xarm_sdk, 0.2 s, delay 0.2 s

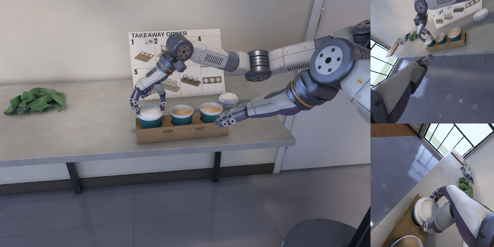R 746 -199 869, 2 1 -100, 98 22 2, 65, tips 14 5 124, 24 85 125, 6 84 124, -10 42 56, -22 42 51. L 463 108 954, 1 0 -100, -75 66 0, 31, tips 56 -104 75, 27 -144 96, 5 -156 100, -18 -144 98, -40 -123 85. Base. Camera 640 563 1279, -2 -85 -52, -100 2 0
right.set_servo_cartesian([745.7, -198.7, 869.3, 178.6, -0.1, 102.5])
right.set_gripper_position(575)
right.move_thumb(14.3, 4.8, 123.7)
right.move_index(24.0, 85.1, 125.3)
right.move_middle(6.3, 84.4, 124.0)
right.move_ring(-10.1, 42.2, 55.9)
right.move_little(-22.0, 42.0, 50.7)
left.set_servo_cartesian([462.6, 108.0, 954.2, -179.7, 0.1, -131.6])
left.set_gripper_position(275)
left.move_thumb(56.0, -103.6, 74.7)
left.move_index(26.9, -143.7, 96.2)
left.move_middle(4.8, -155.7, 99.6)
left.move_ring(-17.6, -144.5, 97.9)
left.move_little(-39.8, -123.1, 85.3)
base.move(0.0, 0.0, 0.0)

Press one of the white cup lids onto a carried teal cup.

right.set_servo_cartesian([745.1, -198.9, 865.7, 179.9, -0.2, 102.5])
right.set_gripper_position(442)
right.move_thumb(16.1, 20.1, 124.1)
right.move_index(23.6, 78.1, 125.3)
right.move_middle(6.4, 78.3, 124.1)
right.move_ring(-10.5, 41.7, 56.5)
right.move_little(-21.6, 42.0, 50.6)
left.set_servo_cartesian([465.9, 107.3, 952.8, -179.9, 0.0, -131.5])
left.set_gripper_position(270)
left.move_thumb(55.2, -103.7, 74.7)
left.move_index(27.0, -143.7, 96.3)
left.move_middle(4.7, -155.8, 99.6)
left.move_little(-39.9, -123.2, 85.5)
base.move(0.0, -0.1, 0.0)
